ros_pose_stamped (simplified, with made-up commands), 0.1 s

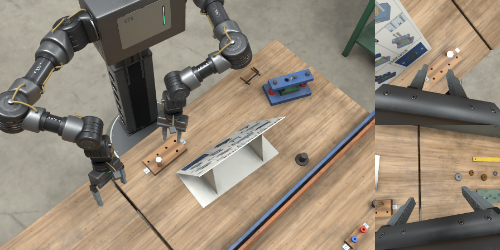R 560 -392 271, 40 -11 -91, 35 -90 26, 110. L 455 -88 192, 20 -20 -96, -71 -70 -1, 44. Base. Camera 1124 -446 1679, -41 26 -88, 53 85 1
right_pose: {position: {x: 0.5599, y: -0.3920, z: 0.2710}, orientation: {x: 0.955, y: 0.204, z: 0.191, w: 0.097}}
right_gripper: {position: 0.1100}
left_pose: {position: {x: 0.4548, y: -0.0878, z: 0.1924}, orientation: {x: 0.913, y: -0.383, z: 0.131, w: 0.052}}
left_gripper: {position: 0.0444}
base: {forward: 0.0000, left: 0.0000, turn_left: 0.000}

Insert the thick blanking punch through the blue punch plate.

right_pose: {position: {x: 0.5599, y: -0.3914, z: 0.2712}, orientation: {x: 0.955, y: 0.204, z: 0.191, w: 0.097}}
left_pose: {position: {x: 0.4525, y: -0.1268, z: 0.1551}, orientation: {x: 0.890, y: -0.437, z: 0.119, w: 0.057}}
base: {forward: 0.0002, left: 0.0000, turn_left: 0.000}
